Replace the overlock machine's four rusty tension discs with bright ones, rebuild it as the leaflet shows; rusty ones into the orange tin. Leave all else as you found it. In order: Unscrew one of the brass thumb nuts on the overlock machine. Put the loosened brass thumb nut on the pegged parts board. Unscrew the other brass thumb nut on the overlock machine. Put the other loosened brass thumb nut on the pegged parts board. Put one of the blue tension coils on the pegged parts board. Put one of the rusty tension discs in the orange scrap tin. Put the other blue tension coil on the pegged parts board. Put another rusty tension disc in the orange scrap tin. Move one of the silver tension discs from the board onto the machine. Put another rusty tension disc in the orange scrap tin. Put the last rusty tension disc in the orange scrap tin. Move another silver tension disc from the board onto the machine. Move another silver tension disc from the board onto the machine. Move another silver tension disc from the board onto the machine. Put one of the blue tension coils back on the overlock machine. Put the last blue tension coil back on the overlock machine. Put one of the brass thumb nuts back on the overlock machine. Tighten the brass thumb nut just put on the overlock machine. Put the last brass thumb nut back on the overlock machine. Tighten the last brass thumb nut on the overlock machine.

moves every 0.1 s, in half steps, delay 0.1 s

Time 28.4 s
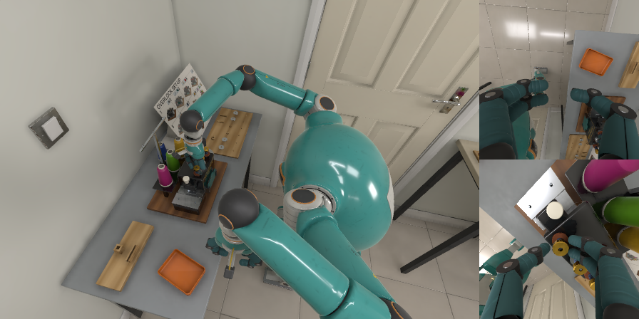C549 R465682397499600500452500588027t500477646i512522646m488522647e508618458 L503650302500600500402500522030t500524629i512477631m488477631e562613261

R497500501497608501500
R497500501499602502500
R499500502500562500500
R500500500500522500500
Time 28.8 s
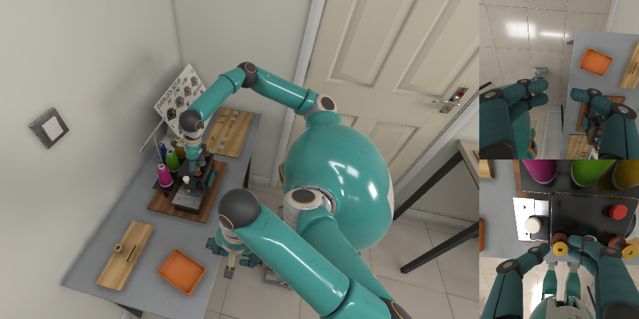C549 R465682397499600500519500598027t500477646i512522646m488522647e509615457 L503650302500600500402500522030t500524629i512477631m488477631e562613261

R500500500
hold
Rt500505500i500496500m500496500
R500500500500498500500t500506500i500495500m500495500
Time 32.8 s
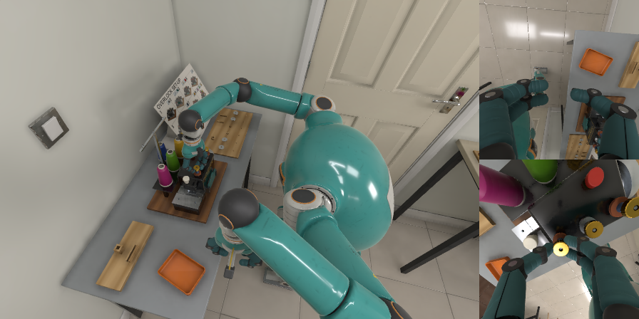C549 R464681397500600500566501575014t500484646i512516646m488516647e505633459 L503650302500600500402500522030t500524629i512477631m488477631e562613261

R501500498500502500500t500504499i500497499m500496499
R501500498500504500500t500499500i500501500m500501500
R501500498500514500500t500498500i500502500m500502500
R501502498500528500500t500497500i500503500m500503500
R500502500500560500500t500496500i500504500m500504500e502492501
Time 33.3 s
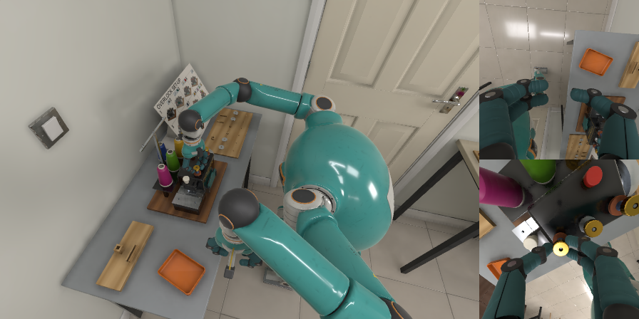C549 R464681397500600500572501569019t500482646i512518647m488519647e505633459 L503650302500600500402500522030t500524629i512477631m488477631e562613261

R499500502500592500500t500495500i500504500
R499498502497606501500
R501500503497606501500i500501500e501492503
R500500504498606499500
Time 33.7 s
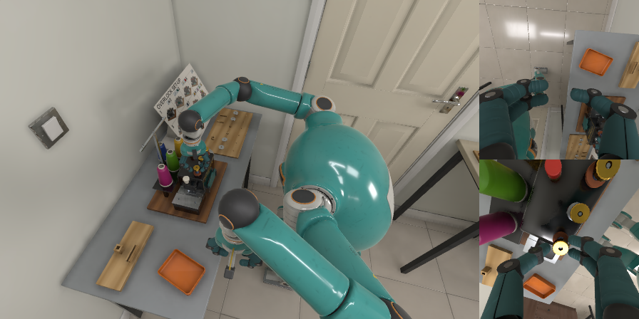C549 R464681397499600500600501510028t500477646i512522647m488522647e505631460 L503650302500600500402500522030t500524629i512477631m488477631e562613261

R498500504500608500500
R501502503500608500500e502492501
R502500501497606501500
R502498501497606501500
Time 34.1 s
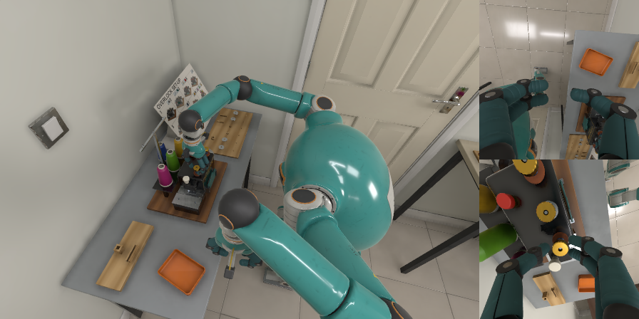C549 R464681398499600500575501434028t500477646i512522647m488522647e505630460 L503650302500600500402500522030t500524629i512477631m488477631e562613261

R502500501498606499500e502490501
R502500501498608499500
R502500501500608500500
R503498499500606500500e503486499
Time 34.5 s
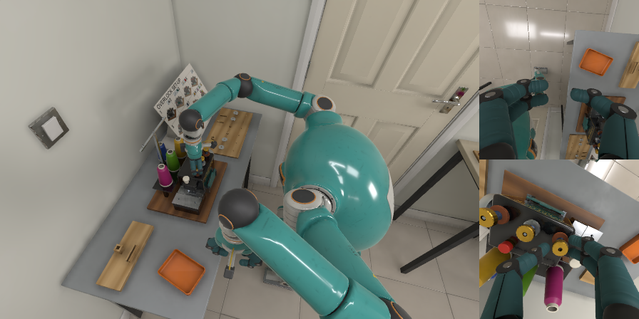C549 R465681398500600500504500400028t500477646i512522647m488522647e506628460 L503650302500600500402500522030t500524629i512477631m488477631e562613261

R503500499497606501500
R501500498497608501500e504486500
R500502500498606499500
R501498498498606499500
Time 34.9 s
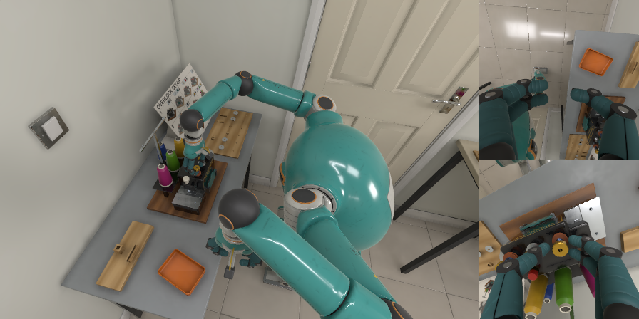C549 R465681398500600500431500428028t500477646i512522647m488522647e506625460 L503650302500600500402500522030t500524629i512477631m488477631e562613261

R501500498500600500500e504488497
R500500500499562502500
R500500500499522502500
hold
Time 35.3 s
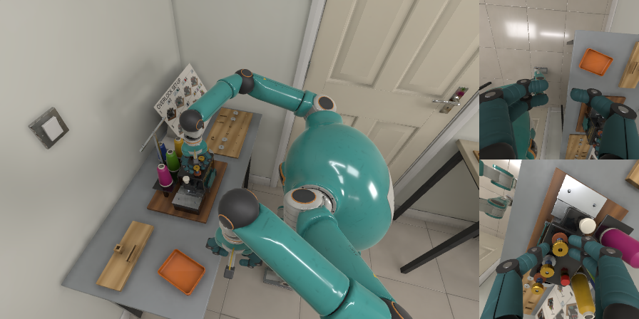C549 R465681397499600500403499477028t500477646i512522647m488522647e507624460 L503650302500600500402500522030t500524629i512477631m488477631e562613261

hold
Rt500505500i500495500m500495500
R500500500500498500500t500506500m500494500
R500500500500492500500t500506500i500495500m500494500
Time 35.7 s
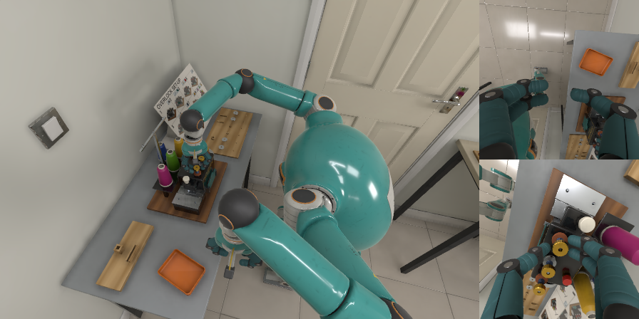C549 R465681397499600500403499477021t500480646i512519647m488519647e507624460 L503650302500600500402500522030t500524629i512477631m488477631e562613261

R499500502501482498500t500506500i500494500m500494500
R499500502501446498500t500501500i500494500m500499500
R499500502500410500500t500505498i500497499m500497499e498508504
R499500502502394501500t500511495i500494497m500492497
